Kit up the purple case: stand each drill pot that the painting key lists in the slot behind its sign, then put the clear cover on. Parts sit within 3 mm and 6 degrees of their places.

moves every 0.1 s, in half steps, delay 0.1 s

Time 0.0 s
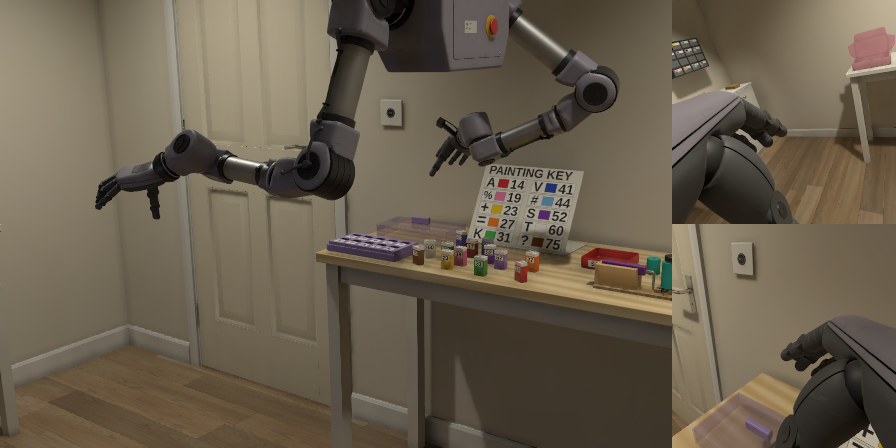C513 R570582791450577540534475591096t515488623i526605624m505606625r484606622l460602603e651529708 L385582675467587537594534503096t515512623i526395624m505394625r484394622l460398603e493557615

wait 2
Rr501490501l500498501
Rr504458494l505476507
Rr505437467l511447495
Rr503449447l512440467
Rr501478457l507462454
Rr500496479l501490466
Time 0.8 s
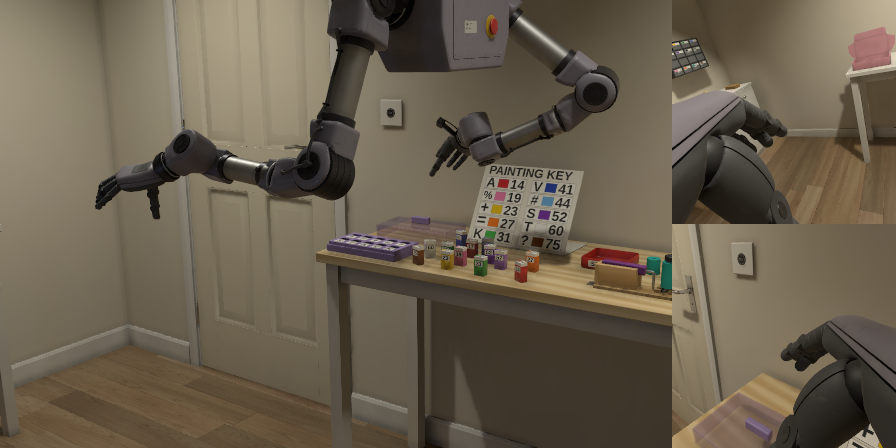C513 R570582791450577540534475591096t515488623i526605624m505606625r489543591l472548597e651529708 L385582675467587537594534503096t515512623i526395624m505394625r484394622l460398603e493557615

Rr500499493l499502485
Rr500500495l500501494
Rl500500496 B498503499
B492510496
B483519492
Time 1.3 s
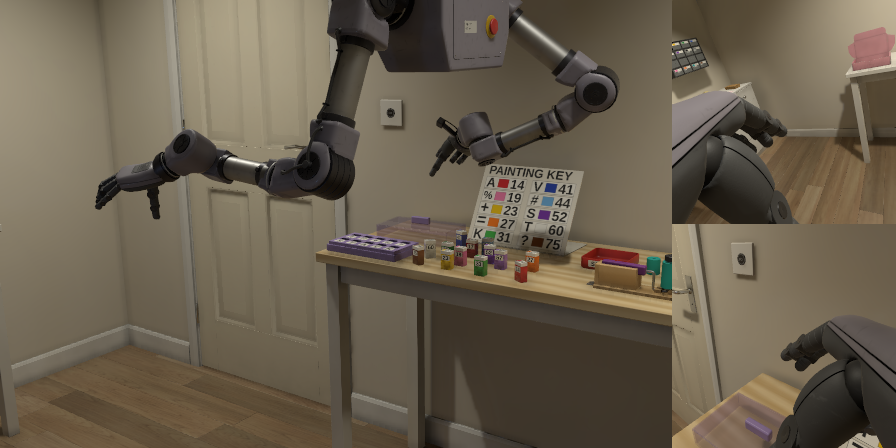C513 R570582791450577540534475590096t515488623i526605624m505606625r489539566l473538560e651529708 L385582675467587537594534502096t515512623i526395624m505394625r484394622l460398603e493557614

B474529488
B468537485
B462544482
B459548480
B457550479
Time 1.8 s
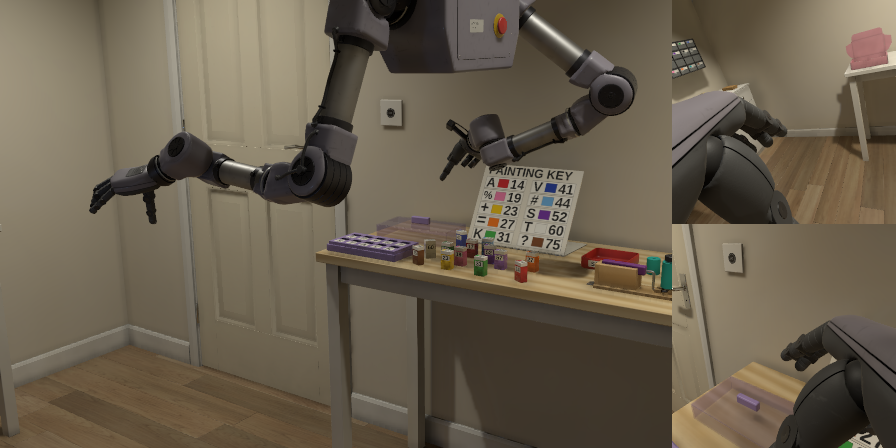C513 R576582769452577542538475589096t515488623i526605624m505606625r489540566l473538559e653529683 L386582662469587538594534498096t515512623i526395624m505394625r484394622l460398603e491557597

B458550479
B460548480
B464543482
B468537485
B474529488
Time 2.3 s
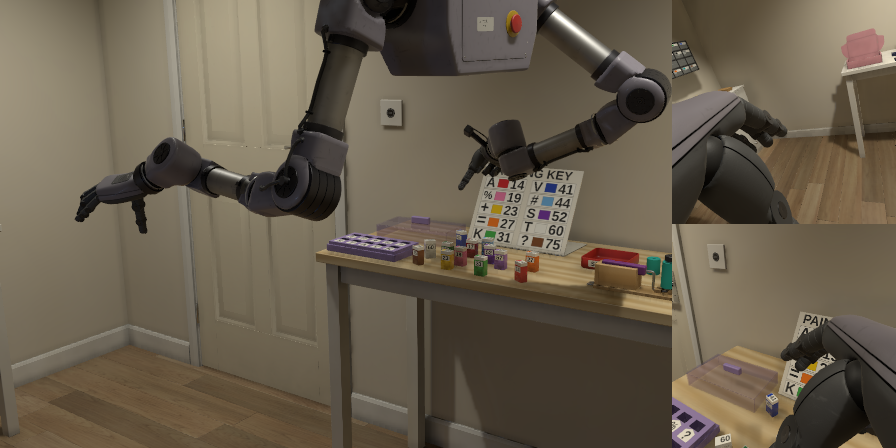C513 R583582734455577546545475586096t515488623i526605624m505606625r489540566l473538559e654529643 L386582641472587540593534491096t515512623i526395624m505394625r484394622l460398603e486557569

B482520491
B492509496
hold
hold
hold
